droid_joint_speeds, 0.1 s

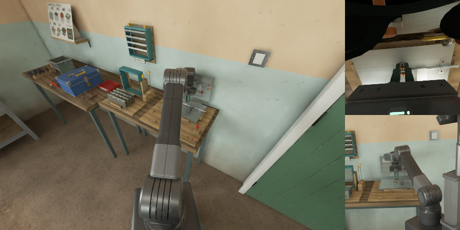R joints 14 74 29 0 77 25, 764 -239 49, 0 0 -100, -63 -78 0, 10. Torso joints 482. Base. Camera -84 -12 698, 73 -10 -68, -13 -99 0

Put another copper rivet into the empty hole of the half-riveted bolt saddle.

[0.00, 0.03, 0.00, 0.00, -0.04, 0.00, 1.00, 0.000, 0.000, 0.000, 0.00]
